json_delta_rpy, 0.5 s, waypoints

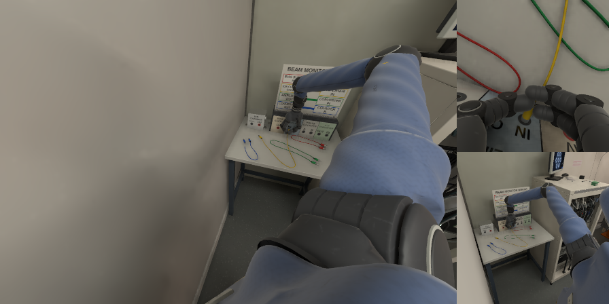R 586 -1000 43, 5 -5 -100, 61 79 -1, 0, tips 0 -9 159, 15 -1 158, -15 11 161. Base. Head -39 40. Camera 120 -64 662, 60 -47 -65, -62 -78 0

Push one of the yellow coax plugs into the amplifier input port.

{"arm": {"position": {"x": 1.2, "y": 0.1, "z": 0.4}, "rotation": {"roll": 0.1, "pitch": 0.1, "yaw": 0.1}, "grip": 0.14, "thumb": {"thumb_x": 0.0, "thumb_y": -15.7, "thumb_z": 1.2}, "index": {"index_x": 0.0, "index_y": 21.9, "index_z": 1.9}, "middle": {"middle_x": 0.0, "middle_y": 11.7, "middle_z": -1.2}}, "base": {"forward": 0.0, "left": 0.2, "turn_left": 0.0}}
